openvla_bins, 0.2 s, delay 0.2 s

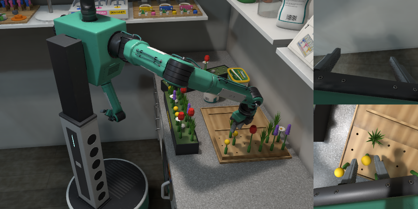R 377 113 1419, -14 69 71, 82 -32 47, 37. L -376 76 2305, -53 -3 85, 76 43 49, 110. Base. Camera 1939, -2 -83 -56

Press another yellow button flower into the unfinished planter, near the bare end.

128 136 133 128 128 128 86 128 128 128 128 128 128 255 128 128 128
